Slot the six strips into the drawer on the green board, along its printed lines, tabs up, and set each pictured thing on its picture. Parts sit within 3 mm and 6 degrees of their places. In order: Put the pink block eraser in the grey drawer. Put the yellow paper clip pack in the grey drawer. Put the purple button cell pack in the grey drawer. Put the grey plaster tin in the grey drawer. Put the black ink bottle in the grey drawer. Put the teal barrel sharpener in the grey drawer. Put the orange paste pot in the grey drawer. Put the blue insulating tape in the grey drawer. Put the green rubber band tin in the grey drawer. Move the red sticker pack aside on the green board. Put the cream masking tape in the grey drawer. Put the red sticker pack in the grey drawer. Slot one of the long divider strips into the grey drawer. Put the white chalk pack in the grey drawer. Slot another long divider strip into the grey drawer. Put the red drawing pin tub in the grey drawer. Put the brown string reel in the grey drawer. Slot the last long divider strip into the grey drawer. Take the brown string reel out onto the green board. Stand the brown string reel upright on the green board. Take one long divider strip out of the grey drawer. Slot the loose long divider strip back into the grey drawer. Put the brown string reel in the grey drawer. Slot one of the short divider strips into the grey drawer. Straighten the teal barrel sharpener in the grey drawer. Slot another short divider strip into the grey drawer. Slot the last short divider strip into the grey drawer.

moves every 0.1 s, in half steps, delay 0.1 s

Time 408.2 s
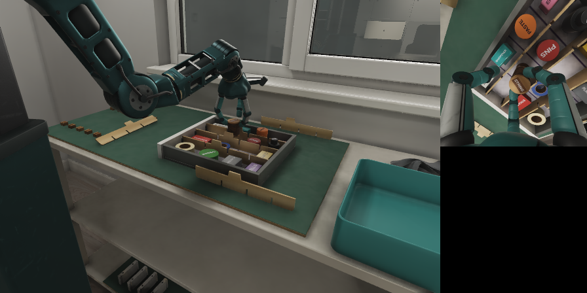C526 R513582461508598520464521409048t500463653i525514654m473516654e453540389

R500526500
R498514500
hold
R500502500
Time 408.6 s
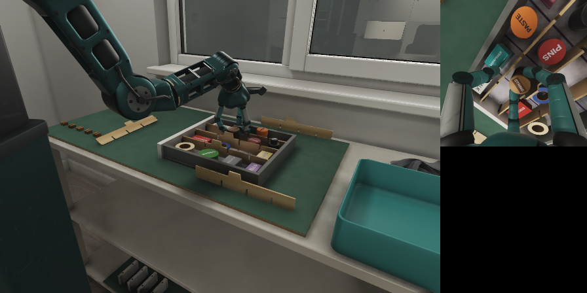C526 R513586461508598520464521409048t500463653i525514654m473516654e453540389

hold
hold
Ri498499499m504498499
Ri499500500m501499500
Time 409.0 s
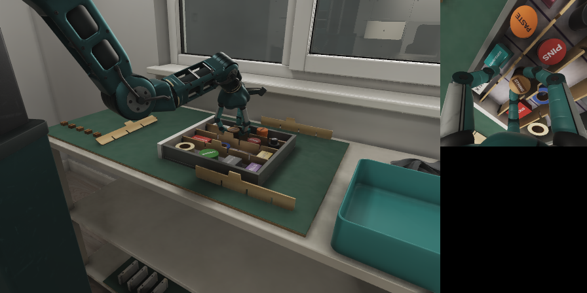C526 R513587461508598520464521409048t500463653i525514654m473516654e453540389

Ri501500500m499500500
Rt500498500m499501500
Rt500497500i501501500m498501500
Rt500497500i502501500m498501500
Rt500499500m498501500
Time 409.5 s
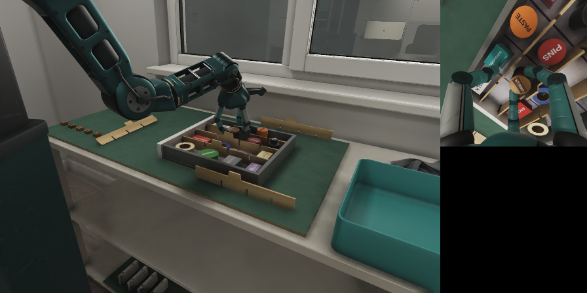C526 R513587461508598520464521409054t500460653i528516654m470517654e453540389

Rt500502500
Rt500504500i504502499m497501499
Rt500504500i503502499m499501499
hold
Rm500500499
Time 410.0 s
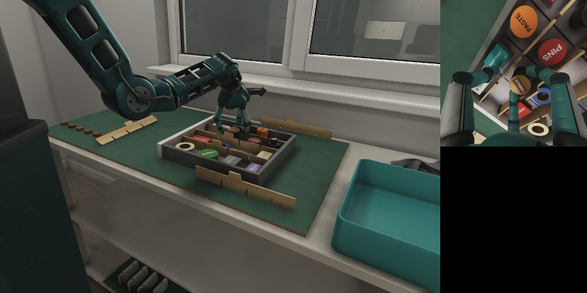C526 R513587461508598520464521409055t500465653i531518653m469518653e453540389

R500498500m501500499
R500494500
R500486500
R500470500
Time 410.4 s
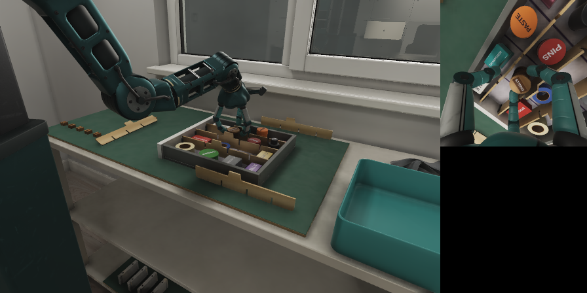C526 R513585461508598520464521409054t500465653i531518653m470518652e453540389

R496454503500498500500
R486444512496492499500
R470446527491486497500
R444466547485474494500
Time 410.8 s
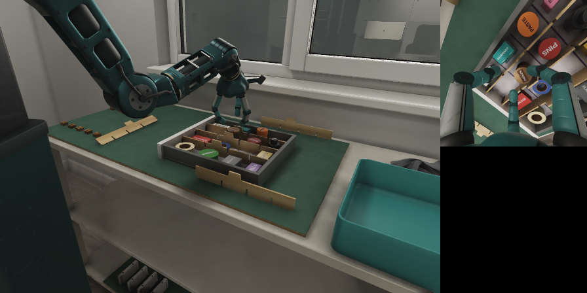C526 R509574464509598517470519406054t500465653i531518653m470518652e454539392

R420488563481464493500
R407502567478458489500
R402504563478458489500
R399504558478458489500
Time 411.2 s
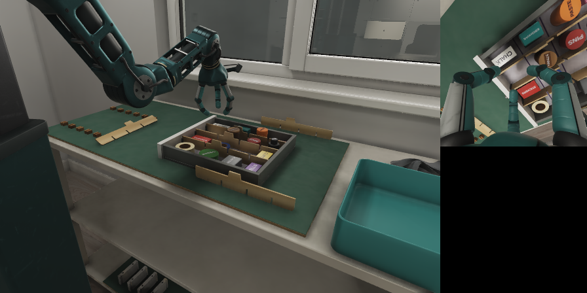C526 R492574475512599506496506400054t500465653i531518653m470518652e450536401

R399504554478458489500
R396506548478460489500
R393508544478460489500
R391506541478458487500
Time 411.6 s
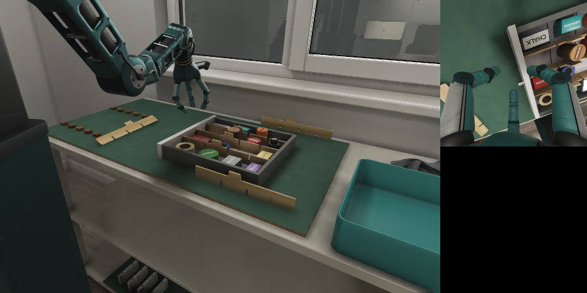C526 R471575485521598495525490404054t500465653i531518653m470518652e442533411

R390506535478458487500
R389504529480460487500
R388500525480460487500
R386496519480460487500
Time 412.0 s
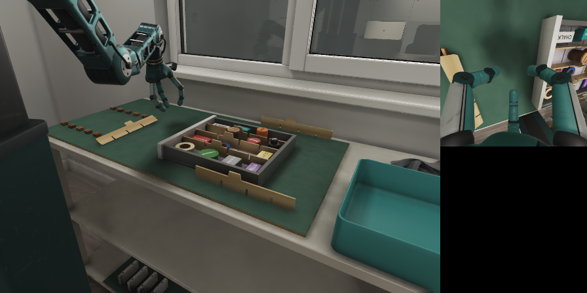C526 R446576492535593487552470420054t500465653i531518653m470518652e431528419

R385494513480460487500
R384498507480460485500
R385500503480460485500
R389506499480462485500
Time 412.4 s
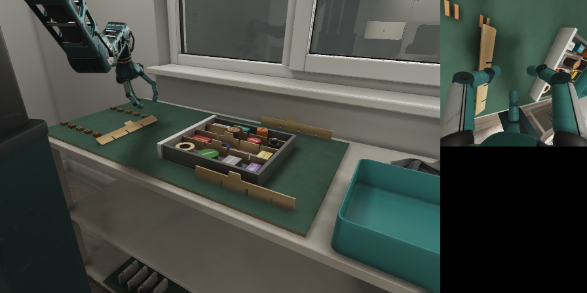C526 R425575493547587486566455440054t500465653i531518653m470518652e418523425

R400510495482466487500
R430512494488476490500
R461512496493486495500
R486508498
